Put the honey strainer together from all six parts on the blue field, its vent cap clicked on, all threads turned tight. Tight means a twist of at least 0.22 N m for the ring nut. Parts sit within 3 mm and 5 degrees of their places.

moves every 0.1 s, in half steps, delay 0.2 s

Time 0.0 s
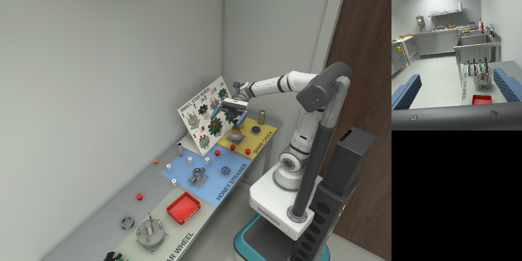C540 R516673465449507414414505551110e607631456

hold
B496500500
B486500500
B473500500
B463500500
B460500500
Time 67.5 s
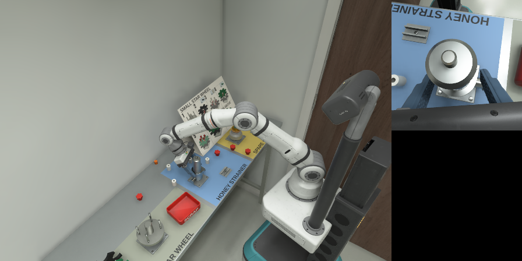C540 R483748465554582484472499404069e538665462

R500498500500384500500
R501500501500384500500
R503498500500384500500
R501498499500384500500
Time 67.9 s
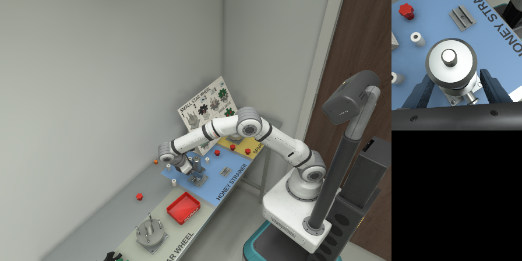C540 R484748465549582528550500413069e538663450

R500498500500384500500
R500498500500384500500
R500500500500386500500
R500500500500386500500
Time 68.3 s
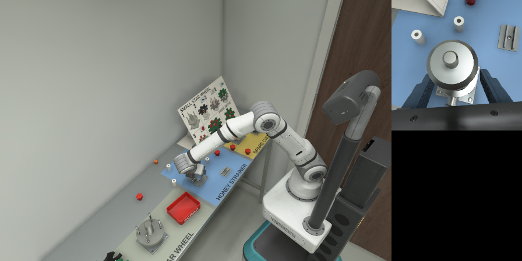C540 R484748465514582555597500476069e551652442

R500500500499384501500
R501498499499384501500
R501500499499386501500
R501500499500398500500
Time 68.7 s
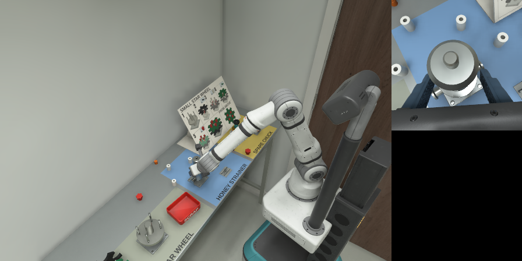C540 R484748465474582552590500545069e569640443

R501500499499420499500
R499498499500448500500
R497498500499470501500
R497500500499486501480
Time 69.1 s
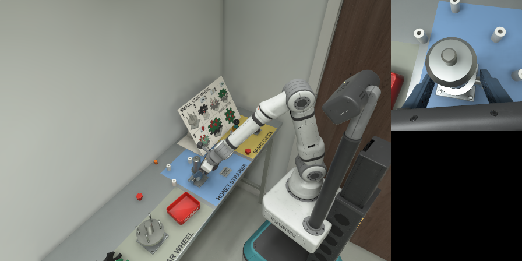C540 R484748465447582523540500592069e581635449

hold
hold
hold
hold
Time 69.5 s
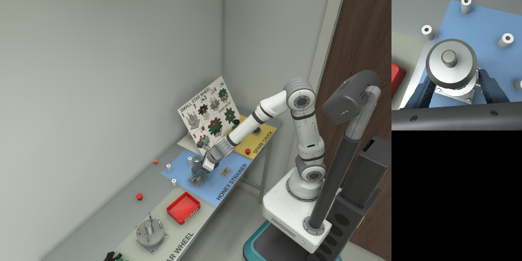C540 R484748465444582515527500596064e582635451

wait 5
R501500499
hold
hold
R501500499500502500500
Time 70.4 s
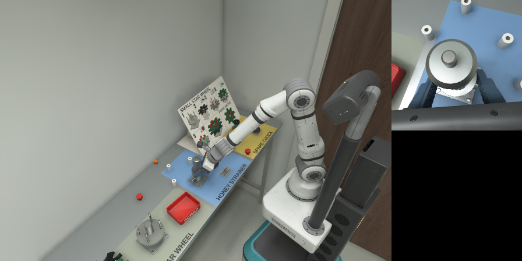C540 R484748465444582515527500596058e582635451

R501500499500506500500
R500500497500512500500
R499500499500520500500
R499500499501536499500
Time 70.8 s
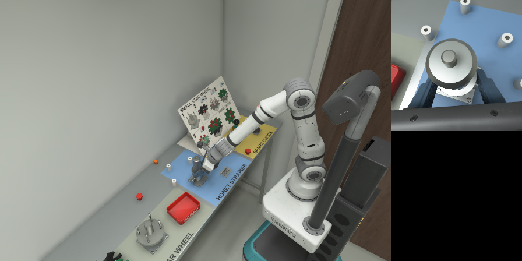C540 R484748465444581516528500596058e582635451

R499500499501554499500
R499500499500572500500
R499502499500584500500
R499502499500592500500
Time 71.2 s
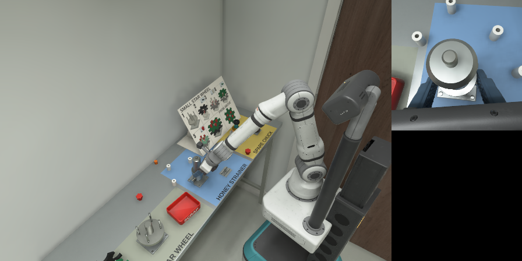C540 R484748464450582529550500587058e580636448

R500502500500596500500
R499502501501598501500
R499502501501598501500
R499500501501598501500
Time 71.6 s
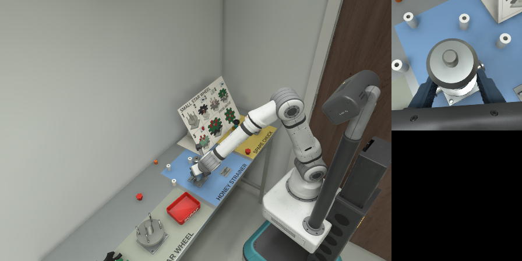C540 R484748464476582552591500542058e569641443

R500502500500598500500
R500502500501596501500
R501502501501596501500
R501502501500598500500
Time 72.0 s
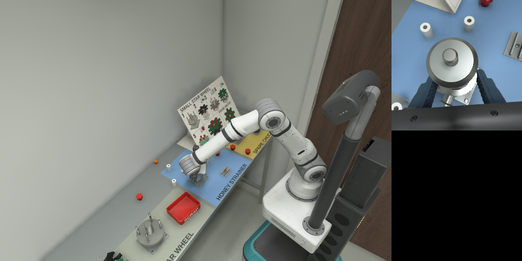C540 R484749464514582555597500476058e553650441

R501502501500598500500
R501502501500598500500
R503502500500598500500
R503502500500598500500
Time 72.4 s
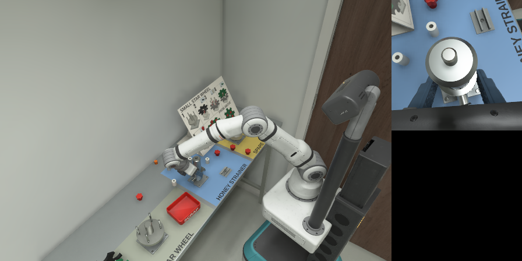C540 R483749464545582535561500421058e541661446

R503502500500596500500
R503502500500596500500
R501502499500598500500
R503502497499598501500
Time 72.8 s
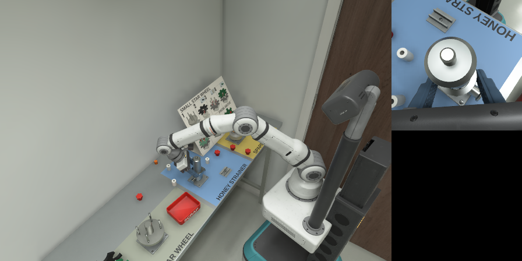C540 R483749465557582499499500400058e536666456

R503502497499598501500
R503502497497598500500
R503502497499598499500
R501502496499596499500
